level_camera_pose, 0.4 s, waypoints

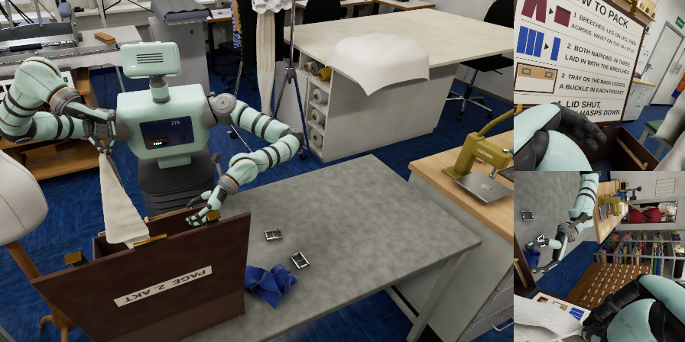R -353 405 617, 19 77 -61, 95 1 31, 0, tips 16 38 103, 19 47 106, 5 37 102. L -198 646 661, -90 41 -14, -16 -1 99, 46, tips 12 -10 104, 18 -68 105, 4 -69 105. Base. Camera 935, -1 61 80, 100 2 0
R412601404519577439595501531000t500500500i500500500m500500500 L451661415410541486484499599046t500500500i500500500m500500500 B500500500

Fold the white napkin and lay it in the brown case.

R412601406531578446587500550000t502531480i497472485m499495497 L451661415410541485483499599046i500499500
